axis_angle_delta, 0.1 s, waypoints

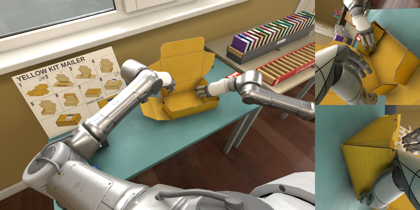R 653 -119 29, 78 1 -63, -1 100 -1, 37, tips 16 33 133, 25 89 136, 8 84 136, -13 79 129. L 644 120 124, 43 -3 -90, 3 100 -2, 43, tips 14 -21 134, 25 -80 135, 6 -80 135, -11 -81 131. Base. Camera 120 288 649, 64 -17 -75, -33 -94 -7

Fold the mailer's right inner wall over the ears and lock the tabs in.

right position: 0.0 0.0 -0.7; rotation: 0.07 -1.00 0.06 2.7; gripper: 2.2; thumb: 0.2 0.7 -0.2; index: -0.1 -0.2 0.0; middle: -0.1 -0.6 0.0; ring: 0.0 0.0 0.0
left position: 0.3 -0.5 -0.9; rotation: 0.40 -0.89 -0.24 0.8; gripper: 4.3; thumb: 0.0 0.0 0.0; index: 0.0 0.0 0.0; middle: 0.0 0.0 0.0; ring: 0.0 0.0 0.0
base: 0.0 0.0 0.0
